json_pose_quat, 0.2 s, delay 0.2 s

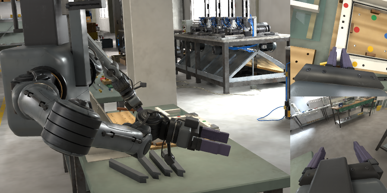R 536 -201 215, 97 0 -26, 0 -100 0, 94. L 184 684 63, 47 20 -86, 39 -92 0, 17. Base. Camera 508 -1308 575, -15 97 -20, 99 14 -6
{"right": {"position": [0.536, -0.201, 0.215], "rotation": [0.001, 0.793, -0.001, 0.609], "gripper": 0.094}, "left": {"position": [0.184, 0.684, 0.063], "rotation": [0.054, -0.945, -0.194, -0.259], "gripper": 0.017}, "base": [0.000, 0.000, 0.000]}

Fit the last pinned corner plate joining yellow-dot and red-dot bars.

{"right": {"position": [0.536, -0.202, 0.215]}, "left": {"position": [0.185, 0.684, 0.063], "rotation": [0.051, -0.946, -0.195, -0.254], "gripper": 0.027}}
